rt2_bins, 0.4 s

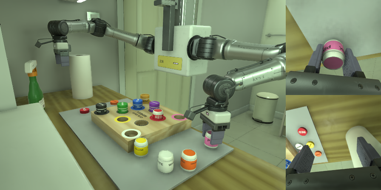R 642 -224 238, 0 0 -100, 1 -100 0, 94. L 355 506 46, 0 0 -100, -42 -91 0, 43. Base. Camera 878 828 366, -56 -78 -29, -81 58 1

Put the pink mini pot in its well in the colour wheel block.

0 128 128 128 128 128 128 1 123 84 156 128 128 128 155 128 128 128
